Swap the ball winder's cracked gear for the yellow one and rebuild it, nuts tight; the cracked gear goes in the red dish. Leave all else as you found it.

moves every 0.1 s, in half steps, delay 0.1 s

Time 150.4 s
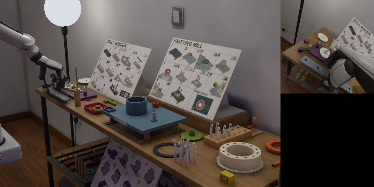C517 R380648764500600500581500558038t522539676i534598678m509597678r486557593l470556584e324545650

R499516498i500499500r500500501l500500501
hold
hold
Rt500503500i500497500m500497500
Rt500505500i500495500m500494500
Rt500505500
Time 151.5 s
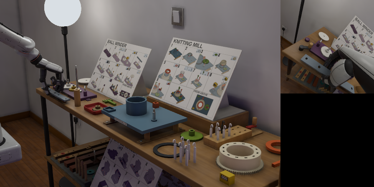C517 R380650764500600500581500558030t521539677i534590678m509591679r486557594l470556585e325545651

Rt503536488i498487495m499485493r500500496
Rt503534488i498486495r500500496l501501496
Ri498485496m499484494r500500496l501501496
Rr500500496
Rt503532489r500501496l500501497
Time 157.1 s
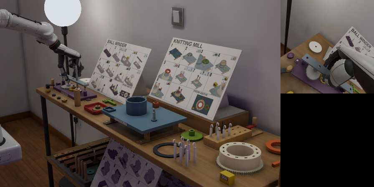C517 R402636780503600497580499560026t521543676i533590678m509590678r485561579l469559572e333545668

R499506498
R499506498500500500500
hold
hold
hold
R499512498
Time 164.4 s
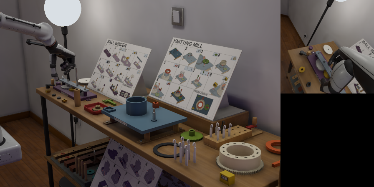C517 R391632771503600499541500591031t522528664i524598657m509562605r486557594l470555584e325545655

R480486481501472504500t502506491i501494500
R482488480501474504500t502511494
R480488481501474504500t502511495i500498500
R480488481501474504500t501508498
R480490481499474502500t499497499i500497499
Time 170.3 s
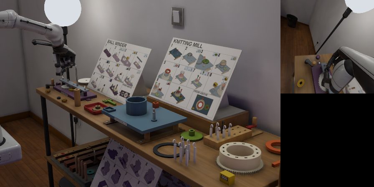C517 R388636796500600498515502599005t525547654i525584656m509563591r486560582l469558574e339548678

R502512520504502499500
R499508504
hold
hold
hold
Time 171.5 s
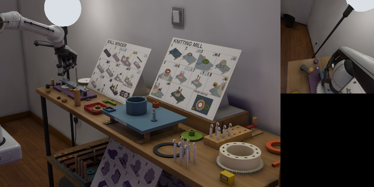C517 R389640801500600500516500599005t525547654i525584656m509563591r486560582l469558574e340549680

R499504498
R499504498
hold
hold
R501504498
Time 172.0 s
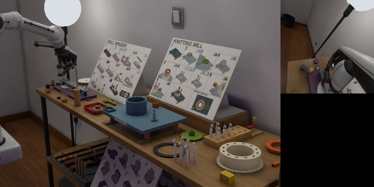C517 R389640802500600500516500599005t525548654i525584656m509563591r486560582l469558574e340549680

R503502497
R502502499
R498502501
R496502499
R496502495
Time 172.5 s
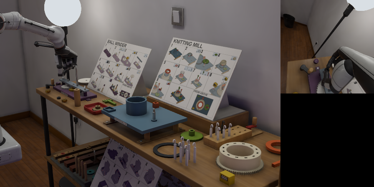C517 R389640802500600500516500599005t525548654i525584656m509563591r486560582l469558574e340549681

R498502492
R500502492
R503502495
R504498499
R502496499
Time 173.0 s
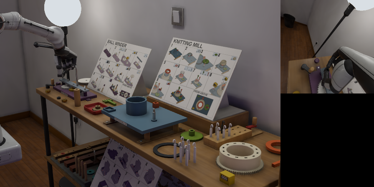C517 R389641801500600500516500599005t525547654i525584656m509563591r486560582l469558574e340549680

R500496500
hold
hold
R499510498
R499520496
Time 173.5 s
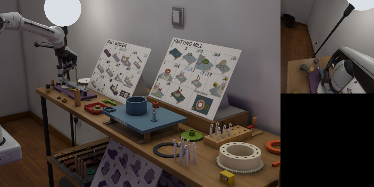C517 R389641801500600500516500599005t525547654i525584656m509563591r486560582l469558574e340549680

R499522498
R499516498
R499508498
hold
hold
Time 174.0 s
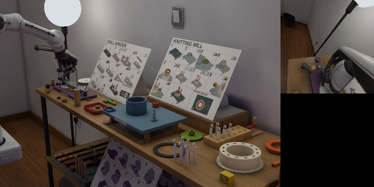C517 R389645801500600500516500599005t525547654i526583656m509563591r486560582l469558574e341549681

Rt500502500i500498500
Rt500499500i500499500
Ri500501500
Rt500498500i500502500
Rt500498500i500503500
Rt500497500i499504500
Rt500496500i499505500
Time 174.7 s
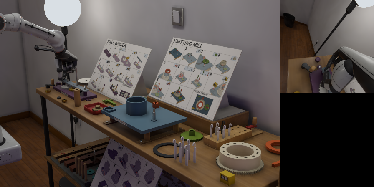C517 R389645801500600500516500599010t525544655i525586656m509563591r486560582l469558574e341549681

Rt500497500i499505500
hold
Ri499503501
R499490498
R499474496
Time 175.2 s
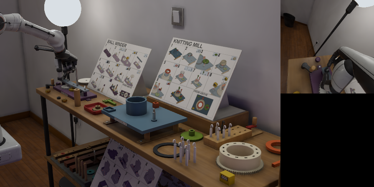C517 R389645801500600500516500599015t524541655i525591656m509563591r486560582l469558574e341549681

R499460488t500501500m500499504r500499502l500499502
R499454475500498500500i500499500m500499508r500497505l501497504
R499462454m500500509r500497506l501496505
R496478428500496500500t500501500m500500508r500496505l501497505
R497496411500494500500m500498505r500498504l500500502
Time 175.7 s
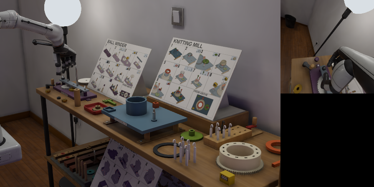C517 R388636792500600500515500599014t525542655i525591656m509563600r486557588l470554579e336546672

R499506404500492500500m500499505r500500503l501500503
R503516401499492502500r500500503
R507522402497490503500r500500502l501500503
R512526405496488501500r500501502
R513528407498488501500r500501502
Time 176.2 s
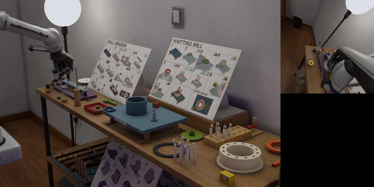C517 R390640766501600501506499600013t525542655i524591656m509561605r486556592l470555583e327545658

R511536416498490501500l500501501
R509544431496492501500l500501501
R506546455496494501500
R504542478
R502530491
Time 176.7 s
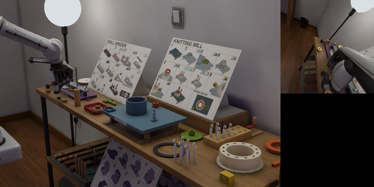C517 R392651750500600501499499600013t525542655i524591656m509561605r486557593l470556584e325545656

hold
R499502498
hold
hold
R501506498
R503514497
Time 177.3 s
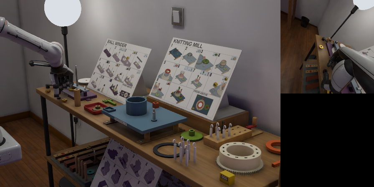C517 R392653750500600500499500600013t525542655i524591656m509561605r486557593l470556584e326545656

R503520497
R501518498
R499510498
R499502498500500500500
hold
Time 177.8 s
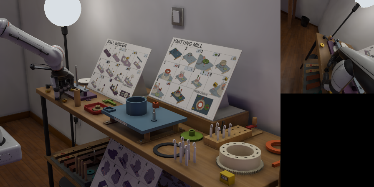C517 R392658750500600500499500600013t525542655i525591656m509561605r486557593l470556584e328545658

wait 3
Rt500503500i500498500
Rt500505500i501495500
hold
Rt500503500i501495500
R500500500t500502500i500495500
Rt500502500
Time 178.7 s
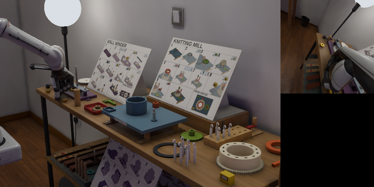C517 R392658750500600500499500600005t525547655i526585656m509561605r486557593l470556584e328545658

R499502498t500499499i500499499
Rt500501498i500498498m500500496r500501497l500501497
Rm500499495r500500496l501501496
Rt500504499i500497499r500500496
Rm500500495r500500496l501501496
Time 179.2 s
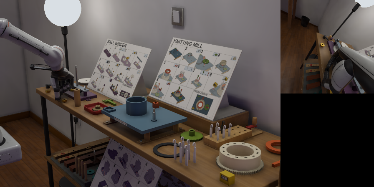C517 R392658750500600500499500600004t525547654i525584655m509561601r486557590l470557581e328545658

Rm500500495r500500496
Rr500501496l500501497
R499498498m500500496r500501496l500501497
R500496500m500501497l500501497
R500492500m500501497r499501497l500501497
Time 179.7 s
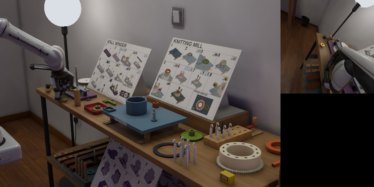C517 R392658750500600500499500600004t524547654i525584656m509561594r486558584l470558576e328545658

R502486499
R501480498i500497499m500502498r499502498
R506478492
R516472483500504500500
R532460468500508500500
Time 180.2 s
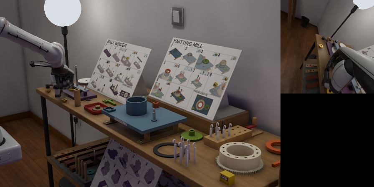C517 R394652748500600500501500600005t524547654i525584656m509564591r486560582l469559574e325545656

R545450456501512502500
R563446459499514502500
R575448472498514501500
R585462498498512499500
R589474520498508501500
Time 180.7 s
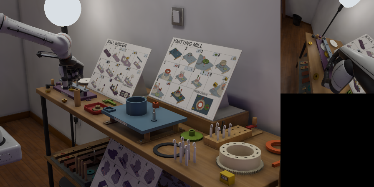C517 R412639740500600501513499599005t524547654i525584656m509564591r486560582l469559574e327545657

R584486532498506501500
R570492532499504498500
R542502523499504498500
R520510511
R507508504
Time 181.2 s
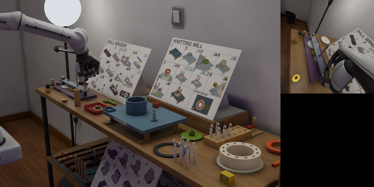C517 R427638747498600499516501599005t524547654i525584656m509564591r486560582l469559574e341546665

hold
R498498499501500498500
hold
R499500498
hold
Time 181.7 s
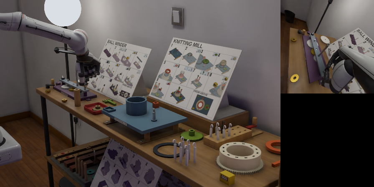C517 R427639747500600500516500599005t524547654i525584656m509564591r486560582l469559574e341546665

R502502499
R500502500
R499504498
R499504498
R499504498
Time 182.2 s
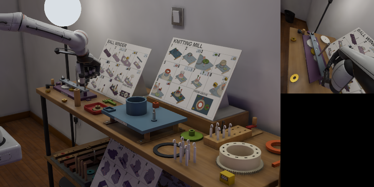C517 R428640747500600500516500599005t524547654i525584656m509564591r486560582l469559574e341546665

hold
R499500498
hold
hold
R499510498
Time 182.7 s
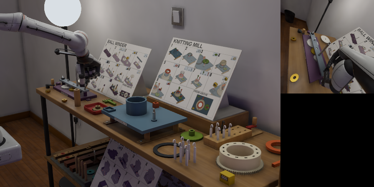C517 R428640747500600500516500599005t524547654i525584656m509564591r486560582l469559574e341546665

R499520498
R498522499
R498516501
hold
R499500498
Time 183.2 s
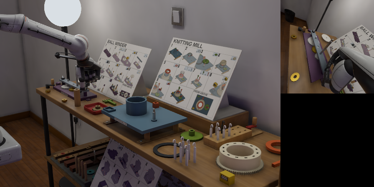C517 R428645748500600500516500599005t524547654i525584656m509564591r486560582l469559574e343546666

hold
hold
hold
Rt500501500i500499500
Rt500499500i500501500
Rt500498500
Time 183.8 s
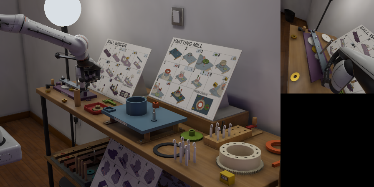C517 R428645747500600500516500599006t524547654i525584656m509564591r486560582l469559574e343546666

Rt500498500i500502500
Rt500497500i500503500
Rt500496500i499504500
Rt500497500i499504500m500499505r500498503l500499502
Rm500498509r500498506
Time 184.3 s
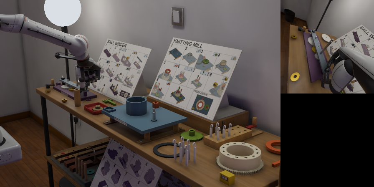C517 R428645747500600500516500599012t524543654i525588656m509564591r486560582l469559574e343546666

Ri500502500m500498510r500499505l501496505
Rm500499507r500500503l501498505
R499486498r500500503l501498504
R499472498r500500503
R499454498m500501502r500500503l501500503
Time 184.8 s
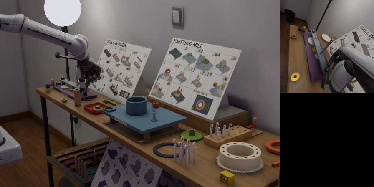C517 R428643747500600500516500599013t524542654i525591656m509561603r486558588l470555580e342546665

R499444498r500500503
R499450498m499500502r500500503l500500503
R500464500l500500502
R500482500r500499502
hold
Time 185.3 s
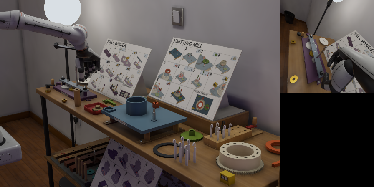C517 R428632747500600500516500599013t524542654i525591656m508562605r486558593l469555584e339546664

hold
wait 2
Rt500499502i499502503m500500502
Rt500490512i498514514m500501513
Rt499470522i500533522m498520549
Rt500458520i505547517m497551566
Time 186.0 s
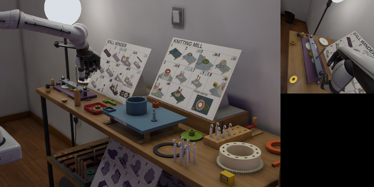C517 R428632747500600500516500599033t524531667i523608672m508563624r486557594l470555584e340546664

Rt500457509i507536507m500580555
Rt498472500i508521499m502559526
Rt498486498i506508498m503535503
Rt498494498m502516499
hold
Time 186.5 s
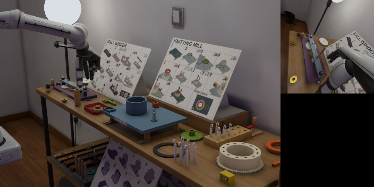C517 R428632747500600500516500599136t522486676i533648677m509643678r486557594l470555584e340546664

Rm500506500
R498496499t500506501i500493501m500490500
R498492499t500512502i500488501m500488500
R497490497t500516501i500488500m500488500
R496486495t499513500i500489500m500490500
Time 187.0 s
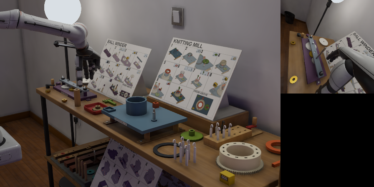C517 R427631747500600500516500599120t522496677i534637678m509637678r486557594l470555584e339546664

R492486494t499510500i500489500m500488500
R489490491t500511500i500488500m500488500
R484496488t500513500i500489500m500488500
R479498483t500511500i500489500m500488500
R474498481t500510500i500488500m500488500
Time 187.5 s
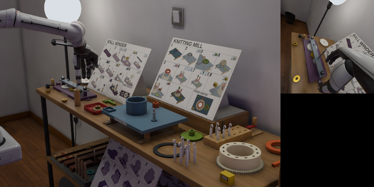C517 R424629745500600500516500599083t521515677i533619678m509619678r486557594l470555584e335545661

R471498479500498500500t500509500i500488500m500488500
R469500478t500509500i500488500m500488500
R466502476t500509500i500488500m500488500
R466506476500498500500t500509500i500488500m500489500
R467510480t500510500i500494500m500494500
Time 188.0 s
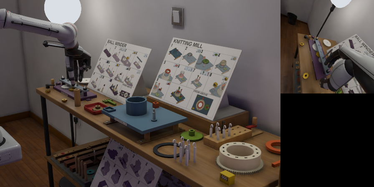C517 R415629739501600501515499599051t521528677i533600678m509600678r486557594l470555584e326545656

R468516484499496502500t500500499i500499500m500499500
R469522486t501506499i500496499m500495499r500501498l501500498
R472526489500496500500t500503500i500498500m500498500r500501500l501500500
R473530493500496500500t500503501
R476532495t499500500r500500501l500500501
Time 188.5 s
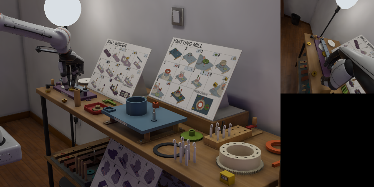C517 R407636736501600500512500599039t522535677i534595678m509595678r486557593l470555584e321545654

R478532496501496502500t500501500m500501500
R480530497t500502500
R485528498500496500500
R487524498
R489520497500498500500
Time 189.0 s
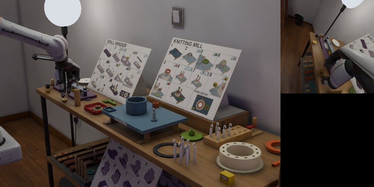C517 R402644735500600500509500600038t521537677i534596678m509596678r486557594l470555584e320545653

R493514498
R498508499
R498506499
hold
R500500500
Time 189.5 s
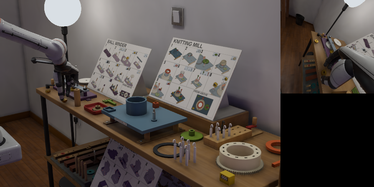C517 R401647735500600500508500600038t521537677i534596678m509596678r486557594l470555584e320545653

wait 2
R502508499t500502500i500499500m500499500
R504516499t500508498i500496499m500496499r500500498l500500498
R504522499t500502500i500498500m500499500r500499500l501500500
R501520498t500508498i500496499m500496499r500500498l501500498
R499512498t500498501i500500501m500499500r500500501l500500501
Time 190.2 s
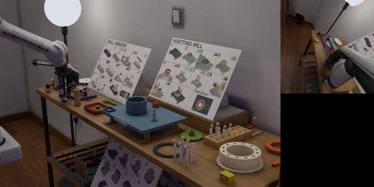C517 R402651735500600500508500600031t521541676i534593678m509594678r486557593l470555584e322545654

Rt500503499i500498499m500497499r500501500l500501500
Rt500496501i500501500m500501500r500500502l500500502
Rt500500501i500497500m500499501r500500501
Rt500502501m500497501
Ri500496500
Rt500505500i500495500m500495500
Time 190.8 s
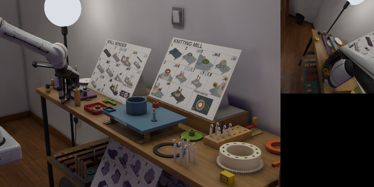C517 R402652735500600500508500600026t522543677i534590678m509590678r486557594l470555585e322545654

Rt500505500i500495500m500495500
Rt499500500i500499500m500495500
Rt500504499i500498499m500498499l500500499
Rt501511496i499495498m500496497r500500497l500501497
Rt502518495i499493498m500494497r500500496l501501496
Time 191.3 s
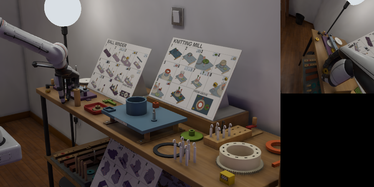C517 R402652735500600500508500600020t522545677i534586678m509587678r486557593l469556584e322545654

Rt501514496i499494499m500495498r500500496
Ri499494498m499494498r500500496l501501496
Ri499493498r500500496
Rr500500496l501501497
Rt501513496r500501496l500501497
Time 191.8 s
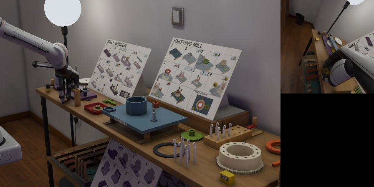C517 R402652735500600500508500600018t522547676i534586678m508587678r486557587l470557578e322545654

Rt501514496i498493498r500501496l500501497
R500496500m500493497r500501496l500501497
R502484499t501514496i498492498r499501496l500501497
R504468501t501515496l500501497
R519456509i499491497r499502498
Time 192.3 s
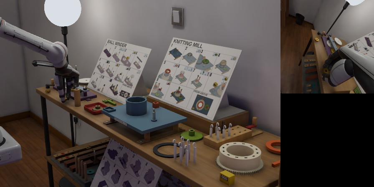C517 R402648735500600500508500600018t522547676i533587678m508586678r486558581l469559573e321545654

R538450516
R557448525t501517495m500492497r500502499
R568446532r500502499
R572448533
R567452531
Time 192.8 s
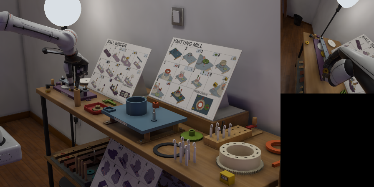C517 R417634742500600500508500600018t521547676i534586678m509586678r486561579l469559572e332545660

R553466526500500500500
R539482518
R521504508
R507518502
R500516500
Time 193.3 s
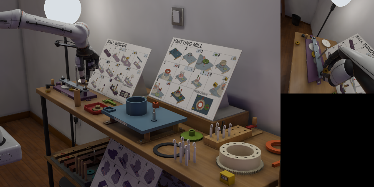C517 R426632747499600500508501600018t521547676i534586678m509586678r486561579l469559572e341546665

hold
hold
hold
R499500498
R501502498
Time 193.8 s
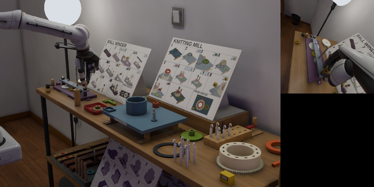C517 R427633747500600500508500600018t521547676i534586678m509586678r486561579l469559572e341546665

R501504498
R499504498
R498504499
R499504498
hold
